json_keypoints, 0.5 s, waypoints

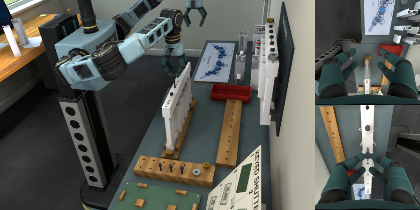R 442 -65 298, 0 0 -100, -100 -1 0, 11, tips 18 -12 132, 19 15 131, -19 11 131, -19 -12 130. L 438 385 350, 1 0 -100, 100 1 1, 50, tips 18 33 131, 19 -33 131, -19 -33 131, -19 33 131. Base. Camera 733 -1052 834, -30 77 -56, 95 30 -10
{"right": {"points": [441.9, -64.4, 417.7, 457.5, -64.3, 297.8, 426.6, -64.7, 297.7], "thumb": [18.4, -12.5, 131.5], "index": [18.6, 14.6, 131.0], "middle": [-18.6, 10.7, 130.6], "ring": [-18.6, -12.5, 130.4]}, "left": {"points": [436.9, 385.0, 469.7, 472.4, 384.7, 350.0, 402.8, 384.3, 349.6], "thumb": [18.5, 32.8, 130.6], "index": [18.6, -33.0, 131.4], "middle": [-18.6, -33.3, 131.2], "ring": [-18.6, 32.8, 130.6]}, "base": [0.0, 0.0, 0.000]}

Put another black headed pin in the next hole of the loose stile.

{"right": {"points": [441.9, -64.9, 373.6, 455.5, -64.8, 253.6, 428.7, -65.0, 253.6], "thumb": [18.4, -11.0, 131.1], "index": [18.6, 12.5, 130.3], "middle": [-18.6, 10.3, 130.7], "ring": [-18.6, -12.6, 130.4]}, "left": {"points": [437.0, 384.9, 469.7, 472.5, 384.8, 349.9, 403.0, 384.3, 349.5], "thumb": [18.5, 33.1, 130.1], "index": [18.6, -32.9, 131.5], "middle": [-18.6, -33.3, 131.3], "ring": [-18.6, 32.7, 130.6]}, "base": [0.1, 0.0, 0.000]}
